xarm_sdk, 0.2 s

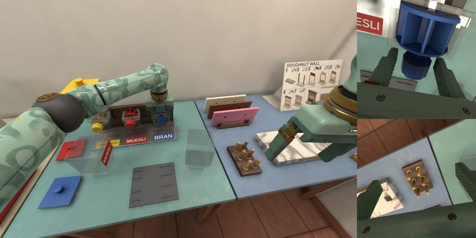R 335 -258 1062, 0 0 -100, 0 100 0, 110. L 606 94 905, -2 3 -100, 19 -98 -3, 54. Base. Camera 178 2 1308, 73 2 -68, 3 -100 0
right.set_servo_cartesian([334.9, -258.1, 1061.6, -180.0, -0.1, 180.0])
right.set_gripper_position(850)
left.set_servo_cartesian([605.8, 93.7, 904.8, -178.2, 0.7, 11.1])
left.set_gripper_position(421)
base.move(0.0, 0.0, 0.0)

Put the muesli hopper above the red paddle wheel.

right.set_servo_cartesian([334.8, -258.0, 1061.7, -180.0, 0.0, 180.0])
left.set_servo_cartesian([605.3, 93.6, 914.2, -178.2, 0.7, 11.1])
base.move(-0.2, 0.0, 0.0)
